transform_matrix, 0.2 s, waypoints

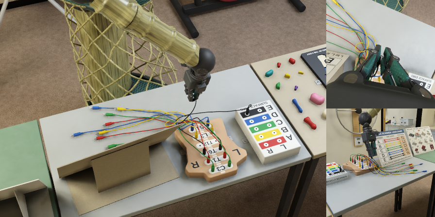R 570 -381 158, -25 18 -95, 62 79 -1, 11. Camera 1132 -1499 1464, -35 57 -74, 86 50 -2
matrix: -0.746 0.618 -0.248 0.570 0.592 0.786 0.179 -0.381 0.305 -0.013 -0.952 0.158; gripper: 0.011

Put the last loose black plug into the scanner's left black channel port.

matrix: -0.617 0.780 -0.107 0.606 0.769 0.626 0.129 -0.348 0.168 -0.003 -0.986 0.161; gripper: 0.000
